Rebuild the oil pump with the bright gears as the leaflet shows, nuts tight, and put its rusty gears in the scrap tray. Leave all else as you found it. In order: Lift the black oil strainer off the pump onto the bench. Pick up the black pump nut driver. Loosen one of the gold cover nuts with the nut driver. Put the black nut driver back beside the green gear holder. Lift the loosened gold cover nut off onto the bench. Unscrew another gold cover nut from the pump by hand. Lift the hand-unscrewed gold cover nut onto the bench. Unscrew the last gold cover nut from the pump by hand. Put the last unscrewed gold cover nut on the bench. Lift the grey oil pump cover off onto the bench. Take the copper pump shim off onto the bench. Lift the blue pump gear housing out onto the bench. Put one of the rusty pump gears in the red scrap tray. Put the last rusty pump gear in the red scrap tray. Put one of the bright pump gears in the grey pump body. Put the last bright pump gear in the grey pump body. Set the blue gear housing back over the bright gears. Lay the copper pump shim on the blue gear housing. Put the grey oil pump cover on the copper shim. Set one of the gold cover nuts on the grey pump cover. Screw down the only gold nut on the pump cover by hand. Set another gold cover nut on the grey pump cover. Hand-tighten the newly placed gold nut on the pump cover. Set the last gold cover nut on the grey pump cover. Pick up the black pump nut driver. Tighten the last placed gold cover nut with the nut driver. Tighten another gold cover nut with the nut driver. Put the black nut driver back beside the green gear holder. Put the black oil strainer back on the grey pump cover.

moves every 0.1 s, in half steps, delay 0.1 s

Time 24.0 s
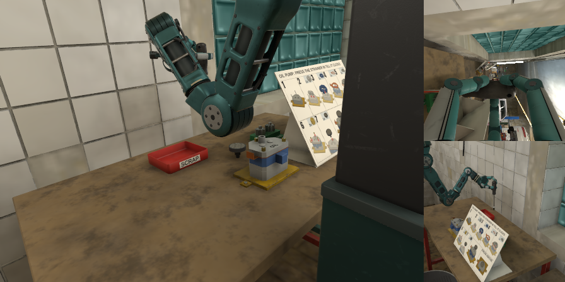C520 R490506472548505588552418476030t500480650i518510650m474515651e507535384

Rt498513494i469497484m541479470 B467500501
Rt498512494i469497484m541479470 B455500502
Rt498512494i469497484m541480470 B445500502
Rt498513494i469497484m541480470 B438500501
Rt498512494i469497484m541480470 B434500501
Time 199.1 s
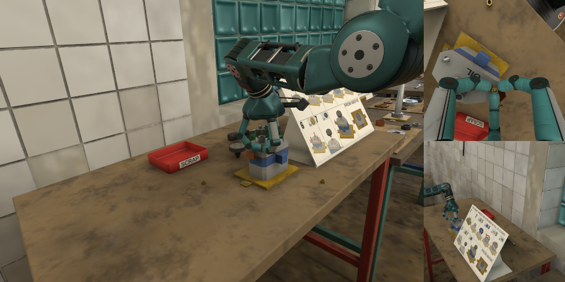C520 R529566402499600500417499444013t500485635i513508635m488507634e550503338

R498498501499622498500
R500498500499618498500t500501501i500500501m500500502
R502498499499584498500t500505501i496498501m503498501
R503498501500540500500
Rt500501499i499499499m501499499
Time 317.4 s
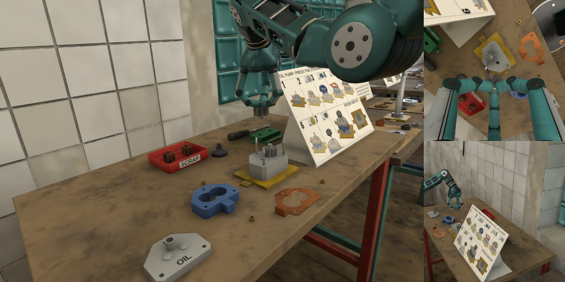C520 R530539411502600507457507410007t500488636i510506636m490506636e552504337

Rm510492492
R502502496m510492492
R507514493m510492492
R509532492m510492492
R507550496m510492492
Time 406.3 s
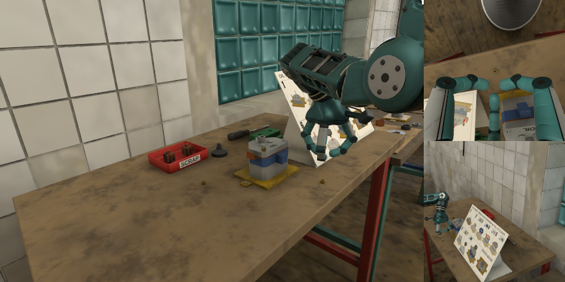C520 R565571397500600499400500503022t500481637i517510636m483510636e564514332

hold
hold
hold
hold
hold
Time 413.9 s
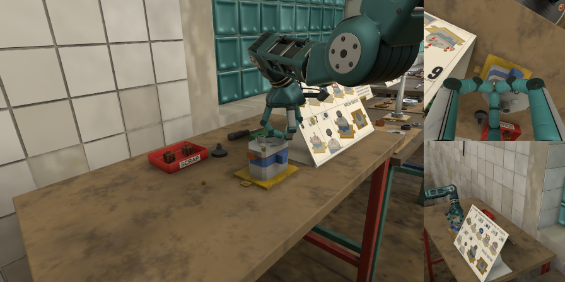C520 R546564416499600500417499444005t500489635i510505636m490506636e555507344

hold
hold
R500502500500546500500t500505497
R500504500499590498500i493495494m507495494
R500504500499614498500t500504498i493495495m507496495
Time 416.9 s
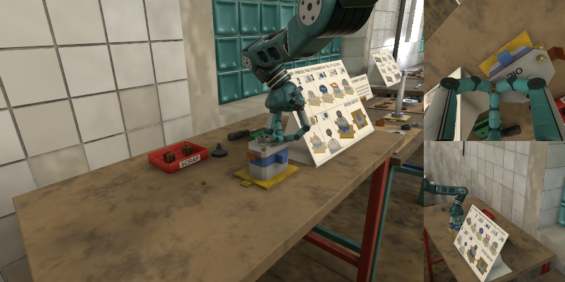C520 R546565416499600500403499524010t500485635i511507635m489506635e551496358

R500500500502384499500t500499500
R500500500502392499500t500502501i499499501m501499501
R502502499502428499500t500504501i497499501m503499501
R502500499502476499500t500504501
R500502500500538500500t500501500i499499499m502499499
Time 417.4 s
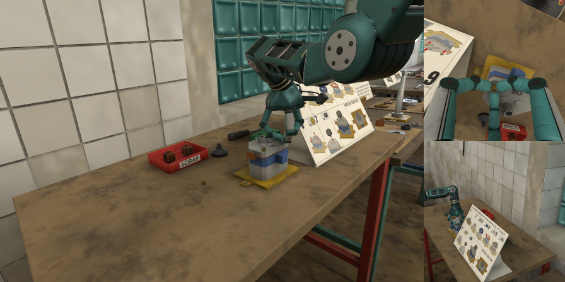C520 R546565416500600500416500445009t500487636i511506636m489506636e555506345

R498504501498586501500t500502498i495497496m505497496
R498502501500612500500t500505496i492495494m509495493
R501500502500616500500t500506495i492495493m509495493
R501500502499616498500i493496494
R502498499497608499500t500504497i495497496m506497496
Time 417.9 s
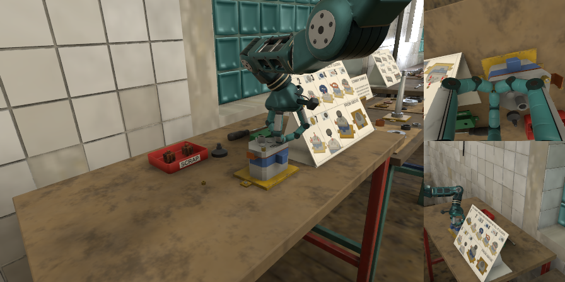C520 R546566416499600501402499521005t500488635i509505635m491505635e551493361

R502496499497572499500t500501499i498499499m502499499
R502496499498524501500t500499501i501500501m499500501
R502498499500462500500t500498500i501501500m499501500
R500498500501414502500t500497500i502501500m498501500
R501498497500390500500t500497500m498501500
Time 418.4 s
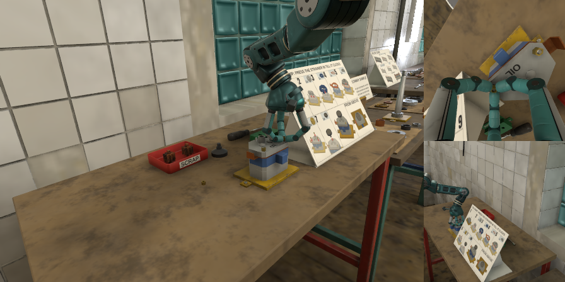C520 R546566416500600500410500543009t500486635i511506636m490506636e551492362

R501500497500384500500
R500502500502384499500t500499500i501500499
R500500500502392499500t500503501i499499501m502499501
R502500499502428499500t500505501i498499501
R502500499500476500500
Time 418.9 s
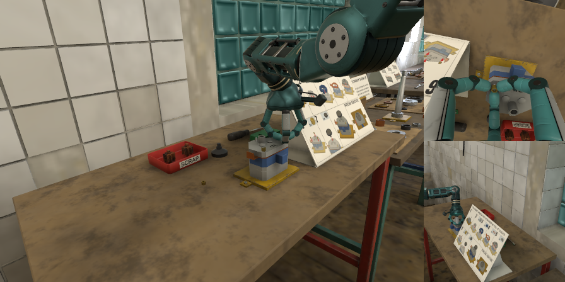C520 R546565416500600500414500450011t500485636i512507636m489506636e555506345

R500502500501538502500t500500499i499499499m502499498
R500504500500586500500t500501498i496498497m505497496
R498502501500612500500t500504496i493496494m508495493
R500500500500616500500t500506496i492495494m509495494
R501498502500616500500
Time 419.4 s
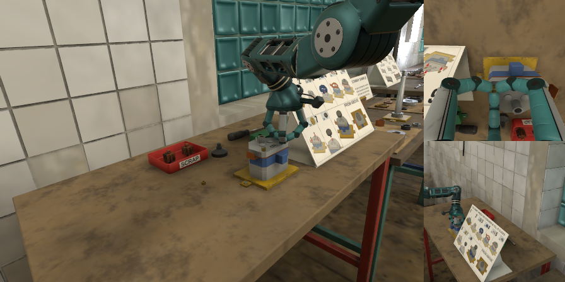C520 R546566416500600501400500501006t500488635i509505635m491505635e551497356

R502498499497608499500t500504497i495497496m506497496
R502496499497572499500t500501499i498499499m502499499
R502496499500524500500t500499500i501500500m499500500
R500498500500462500500t500498500
R500498500500414500500t500498500i501501499m499501499
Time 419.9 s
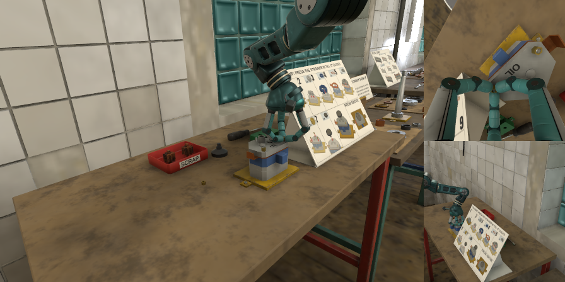C520 R546566416500600500417500556008t500487635i510506635m490506636e551488365

R501498497500388500500t500498500i502501499m498501499
R501500497500384500500t500498500
R502502499500384500500
R501500502502390499500t500502501i500500502m498501502
R502500499502428499500t500504501i498499502
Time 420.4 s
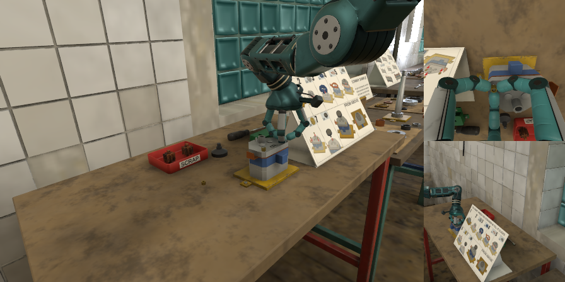C520 R546565416500600499407499464013t500484635i512507634m488507635e554505347

R499500498503476501500t500504501
R497502499501538502500t500501499i499499499m502499499
R498504501500586500500t500503498i495497497m507496497
R499502503500612500500t500505496i493496494m510494494
R498500501500616500500t500507495i491495493m510494493
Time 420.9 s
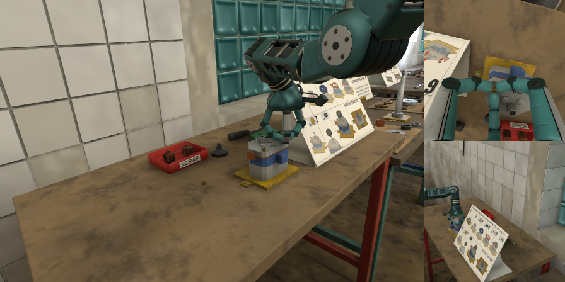C520 R546566416500600500402500480007t500488635i510506635m490506635e552500353

R500498500500616500500t500506496i492495494m508496495
R502498499497610499500t500505497i494497496m505497496
R502496499497572499500t500501499i498499499m502499499
R502496499498524501500t500499500i501500500m499500500
R500498500500462500500t500498500i501501500
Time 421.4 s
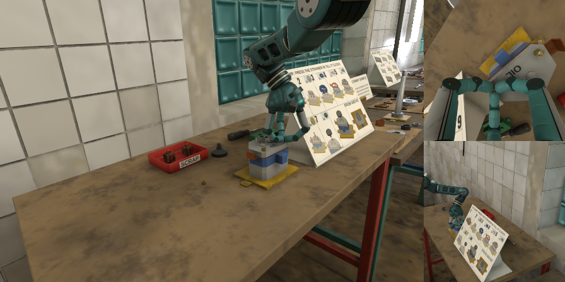C520 R546566416500600500419500559006t500488635i510506635m490506635e551486367

R500498500500414500500t500498500i502501500m499501500
R499498498500390500500t500498500m498501500
R501500497500384500500
R501500497500384500500
R502500499500392500500t500502501i499499501m501499501
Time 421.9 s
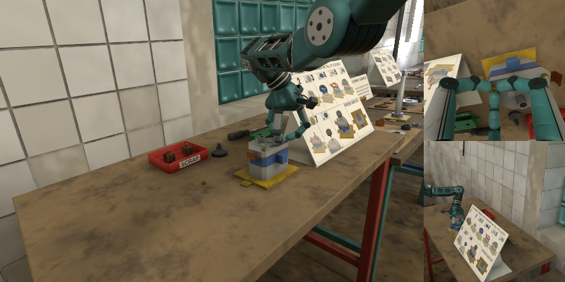C520 R546565416499600500401499483011t500485635i512507635m488507635e553502350

R502500499502428499500t500501500i499500500m501500500
R502500499502470499500t500504498i495497497m505497497
Rt500503501i498499501m502499501
R498502501500500500500t500502500i498499499m503498499
Rt500503498i495497497m505497496
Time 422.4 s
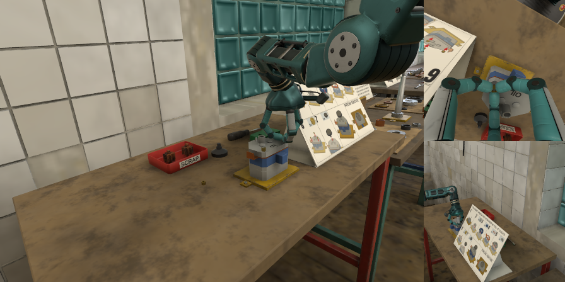C520 R546565416500600500417500444007t500488636i510506636m489506636e555506345

Rt500504496i493496494m506496494
R500500500500508500500t500503497i494497496m505497496
R500500500500544500500
R500502500500586500500
R500502500500610500500t500503498
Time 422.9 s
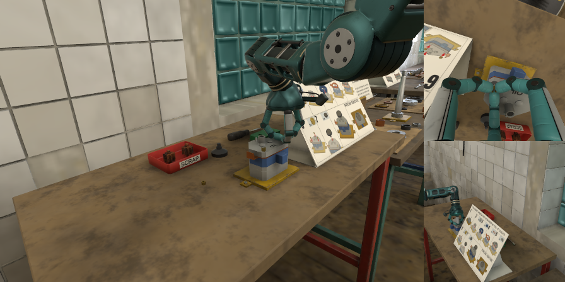C520 R546566416500600500404500471006t500488635i509505635m490506635e553503349

R500500500500616500500t500504498i494496496m506497496
R500500500500616500500t500505497i493496495m507496495
R500500500498608501500t500504498i494497496m506497496
R500498500497572499500t500501499i498499499m502499499
R502498499499524498500t500499500i501500500m499500500
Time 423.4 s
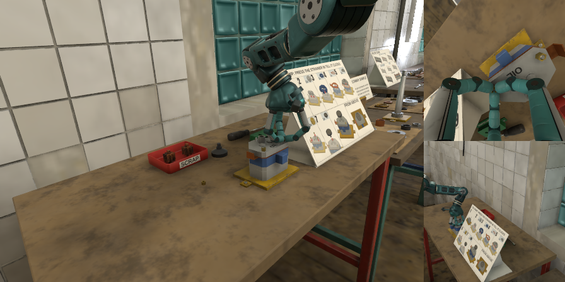C520 R546566416500600500418500557006t500488635i509505635m490506635e551486367

R500500500500462500500t500498500i501501500
R500500500501414502500t500498500i502501500m498501500
R500500500500388500500t500498500m498501500
R502500499502384499500
R500500500502384499500
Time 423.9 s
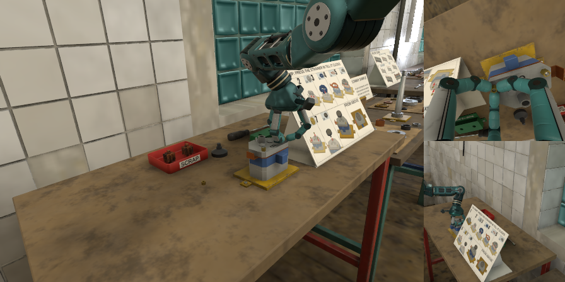C520 R546565416499600500400499494012t500485635i512507635m488507635e552499354

R502500499502392499500t500502501i499499501m501499501
R502500499502428499500t500500501i499500500m500500501
R502500499500476500500t500503499i496497498m504497498
R500500500500538500500t500507496i491495494m509495494
R498502501500586500500i491495493m509495493
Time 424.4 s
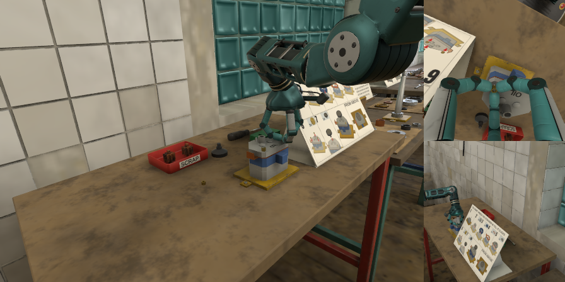C520 R546565416500600500411500454006t500488635i509505635m490506635e554505346

R498500501500612500500t500506497i492495495m509495494
R498500501500616500500
R499500503500618500500
R501498502499610498500t500504498i494497496m506496496
R500498500497574499500t500501499i498499499m502499499
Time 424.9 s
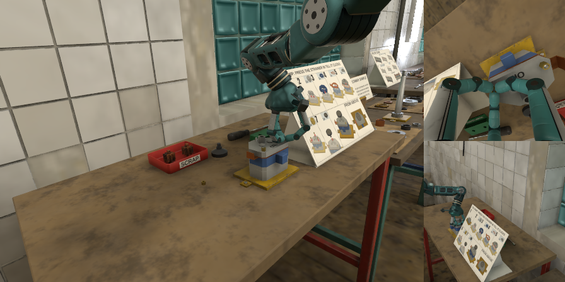C520 R546566416500600501412500548005t500489635i509505635m490506635e550489364

R502500499498524501500t500499500i500500499m499500500
R500500500498462501500i501501500
R500500500500414500500t500498500i501501500m498501500
R500500500500388500500t500498500i502501500m498501500
R501500497500384500500
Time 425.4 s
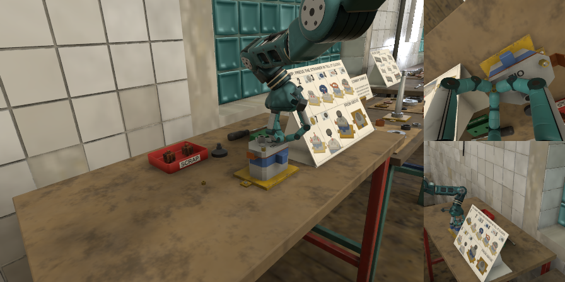C520 R546565416499600500401499514010t500486635i511507635m488507635e551496358

R502500499500384500500t500499499
R502500499500392500500t500502501i499499501m501499501
R502500499502428499500t500501500i499500500m501500500
R499500498502478499500t500504499i496497498m504497498
R497502499500538500500t500503501i498499501m502499501
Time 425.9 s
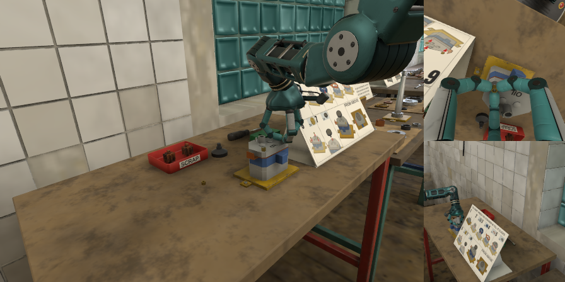C520 R546565416500600500416500446009t500487635i511506635m489507635e555506345

R498502501500586500500t500502500i498499499m503498499
R498502501500612500500t500503498i495497497m505497497
R500502500500616500500t500506495i491495493m508495493
R500500500500616500500i492495494
R502498499499610498500t500505497i493496496m506496496
